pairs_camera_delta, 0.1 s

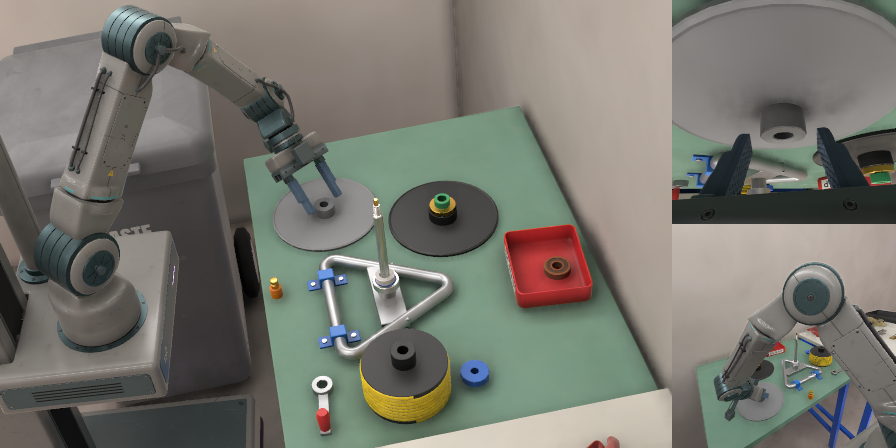R -26 -48 2037, 52 85 9, 76 -51 41, 56. Camera 1379, -12 -73 -68

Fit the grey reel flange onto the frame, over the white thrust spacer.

position x=+3 y=+10 z=+7 rotation rx=+0.1 ry=+0.0 rz=-0.1
